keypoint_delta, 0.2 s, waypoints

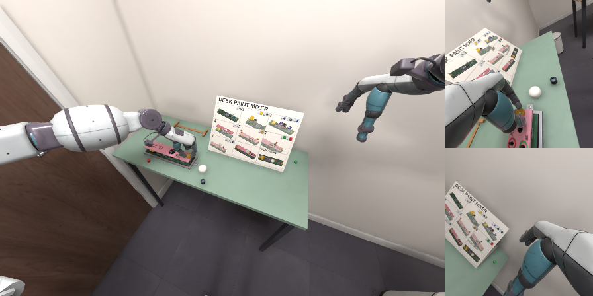R 393 276 366, 0 100 0, 16 0 99, 119, tips 21 -14 152, 30 130 154, 6 130 155. L -174 577 482, -1 100 3, -99 0 -16, 6, tips 22 -40 153, 25 -78 155, 9 -56 87. Base. Head 9 48. Camera 645, 0 74 67, 100 0 0

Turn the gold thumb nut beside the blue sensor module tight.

R500500500 L500501500505500501493500499t495488498i506513497m500500500 B500500500 E500500
